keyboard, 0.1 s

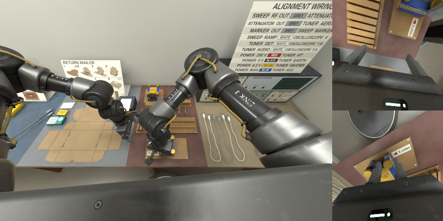R -28 600 168, 0 100 0, -97 0 24, 34. L -178 566 268, 21 98 0, 0 0 -100, 110. Base. Head -4 54. Camera 689, 0 81 59, 100 0 0

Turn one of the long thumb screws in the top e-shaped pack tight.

R> q12
